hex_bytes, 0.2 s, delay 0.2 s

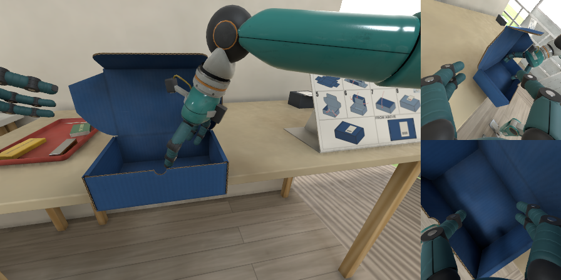R -60 185 339, -38 90 19, 37 -4 93, 89, tips 0 -54 146, 12 53 147, -12 53 146. L -306 72 320, 72 39 57, 69 -46 -56, 93, tips 0 55 145, 12 -54 147, -12 -54 147. Base. Head -11 26. Camera 1059, 0 44 90, 100 0 0

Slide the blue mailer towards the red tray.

7987F18D78008008004A280080080080080080080080080080080080080080080043E800800800800800800800800800800800800800800
